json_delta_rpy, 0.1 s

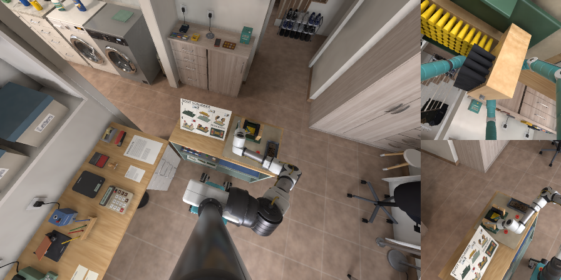R 641 -49 87, 75 2 -66, -2 100 1, 66, tips 0 -46 200, 30 19 200, -31 18 200. Base. Camera 29 13 1186, 34 13 -93, 34 -94 0

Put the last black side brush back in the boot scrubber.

{"arm": {"position": {"x": 0.0, "y": 0.0, "z": -2.8}, "grip": 0.29}}
